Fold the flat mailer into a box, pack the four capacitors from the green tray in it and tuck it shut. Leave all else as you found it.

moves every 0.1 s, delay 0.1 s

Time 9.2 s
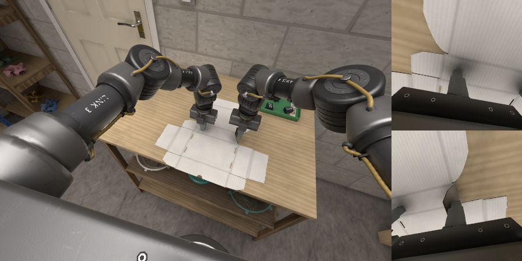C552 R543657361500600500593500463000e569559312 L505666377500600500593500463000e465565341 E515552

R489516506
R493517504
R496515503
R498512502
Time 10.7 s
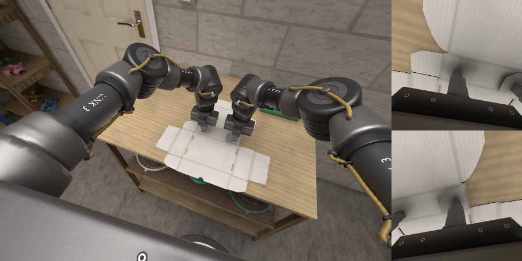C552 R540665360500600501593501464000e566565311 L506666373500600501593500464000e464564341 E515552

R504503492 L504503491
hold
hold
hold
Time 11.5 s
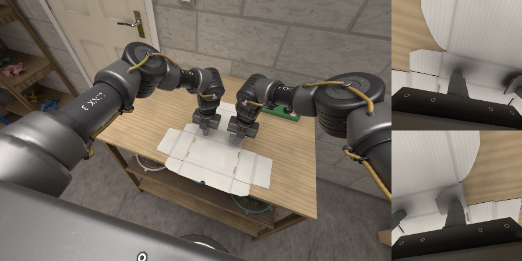C552 R543661357500600500593500465000e572561311 L508666370500600500593500464000e464564341 E515552

R510468482508500497500 L492497492500500499500
R494471473514500495540 L483490486501500497500
R472485470519500493540 L475485476503501493500
R459502474519500492540e473499506 L473484465505502488500
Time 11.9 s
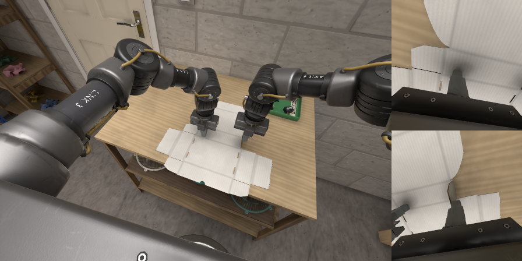C552 R546649350504599510593500464000e584550309 L504665367501600501593499464000e456561343 E515552

R461523483519500492540e459516509 L474488454506502486500e430490506
R474535495518500493540e460529506 L478492449506502485500
R489537500514500495540e472531503 L481496445506503486500
R498531501508500497540 L482496443506503486500
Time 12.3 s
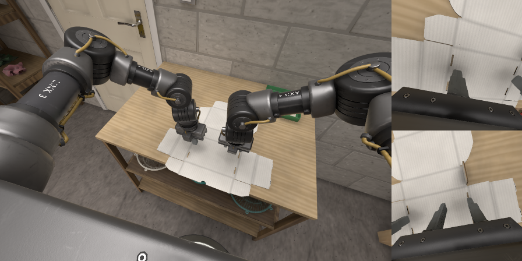C552 R534655344514592536593500464056e574555311 L496659351519598509591486461000e432558346 E515552

R501521501503500499539 L482495444505503486500
R500516500 L482496444505503485500
R500512500 L487502445506503485500
R500511500 L494510447506503486500
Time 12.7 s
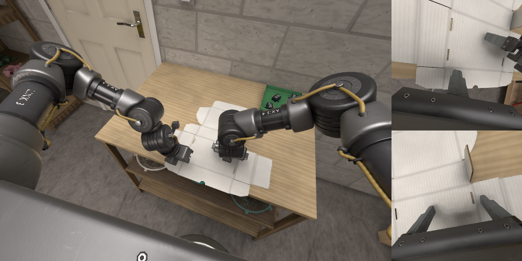C552 R532665344516589542593500464110e568563311 L487657328538591516585472456000e409565342 E515552

R500511500500500500500 L500521460504502489500
L503529478503501493500e470553466
L503531493502501496500e483539474
L503526501
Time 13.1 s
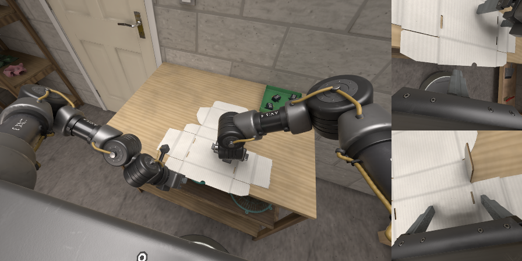C552 R533665345517588544593500464110e568564312 L486664312552583521579463452000e394587330 E515552

L502516504
hold
hold
hold
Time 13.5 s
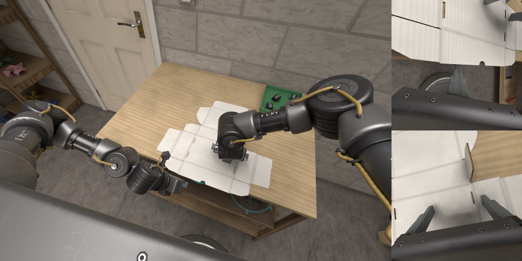C552 R532665345517588544593500464110e568564312 L487671312553582521578462451000e392593326 E515552

hold
R500511500
L501502503
hold
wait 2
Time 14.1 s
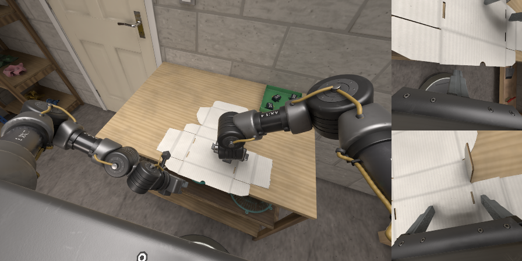C552 R532665345517588544593500464110e568564312 L487671313553582521578462451000e392593326 E515552

L503501508
L506501514
L508497512
L507492505
L505489501
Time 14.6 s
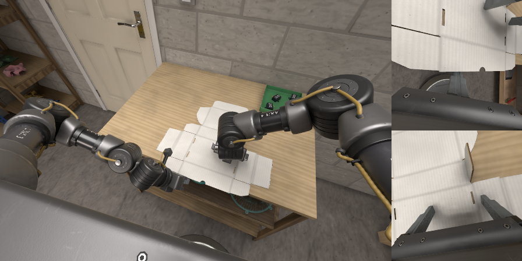C552 R532665345517588544593500464110e568564312 L489671316553582521578462451000e394592328 E515552

L503488502
L502488504
L502488506
L503486509
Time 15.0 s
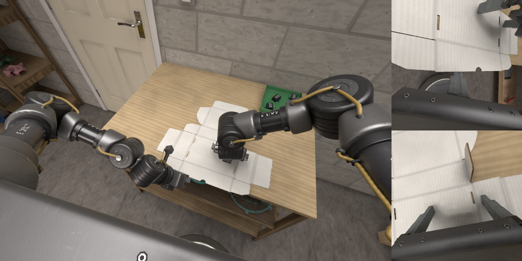C552 R533665345517588544593500464110e568564312 L490666316553582521578462451000e396589331 E515552

L505484511
L506484514
L507485516
L506488521e506481509
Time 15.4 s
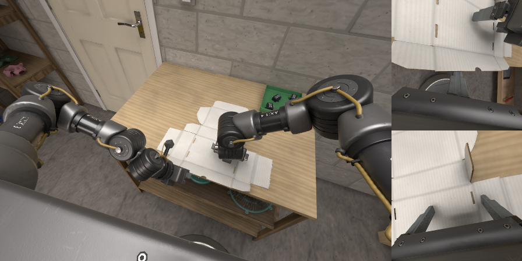C552 R533665345517588544593500464110e568564312 L491660318553582520578462451000e398583334 E515552

L506490525
L506490526
L507489525
L508491526
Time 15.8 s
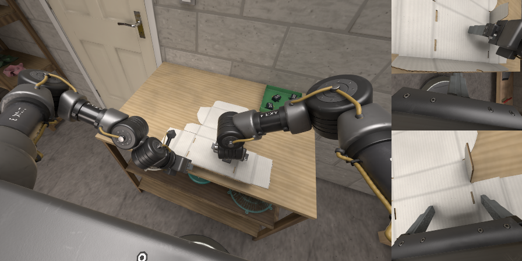C552 R532665345517588544593500463110e568564312 L492656325553582520578462450000e399576337 E515552

L510494528
L511501529
L511508529
L511514527
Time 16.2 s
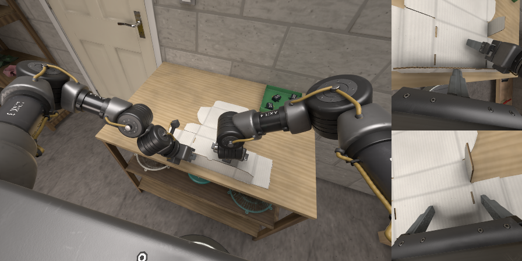C552 R533665345517588544593500463110e568564312 L495654334553583520578462451000e402572339 E515552

L509518523e508508501
L507520518
L506521516
L504520512
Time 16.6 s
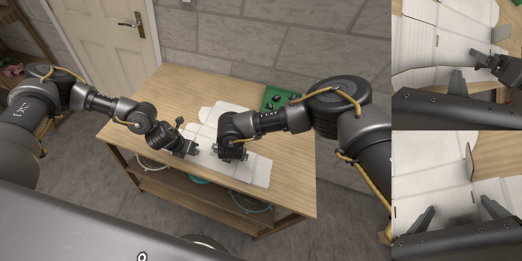C552 R533665346518588544593500463109e568565313 L499658342553582520578462450000e405574340 E515552

hold
hold
hold
hold
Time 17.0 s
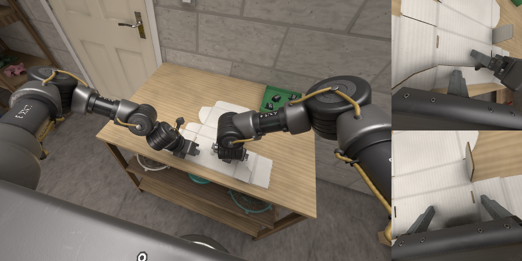C552 R533665346518588545593500463109e568565313 L499660343554581521577461450000e405576340 E515552

hold
hold
hold
hold
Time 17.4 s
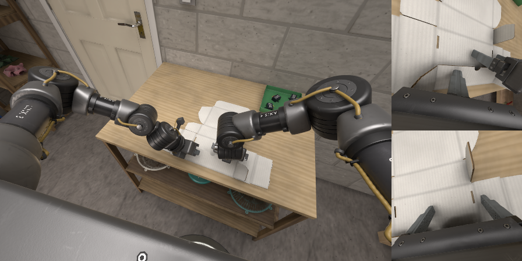C552 R533665346518588544593500463109e568565313 L499661343554582520578461450000e405576340 E515552

hold
hold
hold
hold
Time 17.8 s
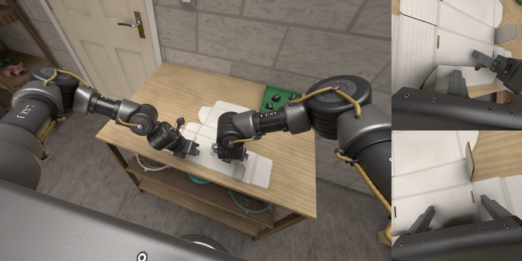C552 R533665345518588544593500463109e568564312 L499661343553582520578461451000e405576340 E515552

hold
L503512510
L504516514
L504516514
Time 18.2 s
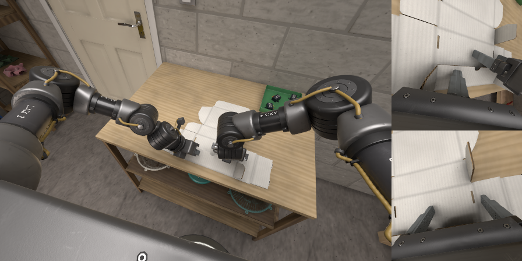C552 R533665345518588544593500463109e568565313 L499662343553582520578461451000e406576340 E515552

hold
hold
hold
hold
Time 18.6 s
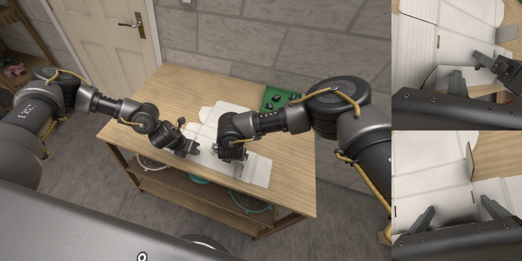C552 R533665346518588545593500463110e568565313 L499662344553583519578461451000e407576341 E515552

L501502509
L499489503
L496481494
L493478485
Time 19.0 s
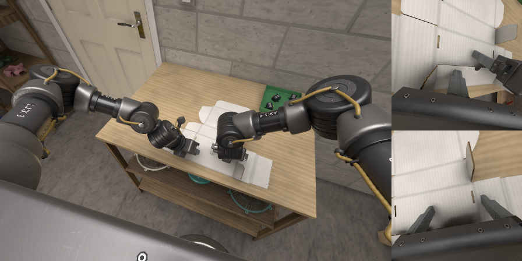C552 R532665345517588544593500463109e567564312 L498660343552583519578462451000e405575340 E515552

L490484477e488493497
L486492473500500500500e488496496
L478503475495500503500
L470511479490500507500
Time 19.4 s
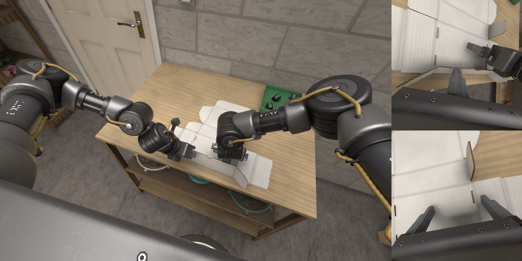C552 R532665345517588544593500463109e567564312 L494653334553583521578462451000e401571339 E515552

L466516487487500509500
L466519494486500510500
L471522505486500510500
L478522514487501509500
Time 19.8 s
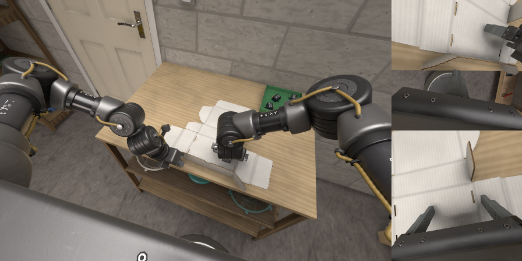C552 R532665345518588544593500463109e567564312 L481658327543590507582464457000e396569337 E515552

L484514522492501506500
L488506527e499492501
L494500531502500500500e497493500
L501498533505500498500e500494501
